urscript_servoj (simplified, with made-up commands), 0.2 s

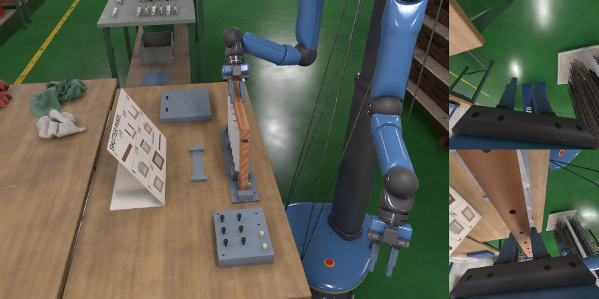R joints 6 -7 123 35 -104 -64, 417 -127 289, 19 54 -82, -94 33 0, 28. L joints 54 2 90 7 -63 -13, 377 591 149, 37 34 -87, -68 73 0, 30. Torso joints 845. Base. Camera 986 1000 982, -34 -74 -59, -90 43 -2
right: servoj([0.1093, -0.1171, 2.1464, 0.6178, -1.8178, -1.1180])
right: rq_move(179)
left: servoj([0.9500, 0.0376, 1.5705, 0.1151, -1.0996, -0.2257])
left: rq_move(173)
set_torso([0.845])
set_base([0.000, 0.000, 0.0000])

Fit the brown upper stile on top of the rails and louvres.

right: servoj([0.1097, -0.1236, 2.1349, 0.6148, -1.8028, -1.1291])
right: rq_move(220)
set_base([0.000, 0.000, -0.0001])
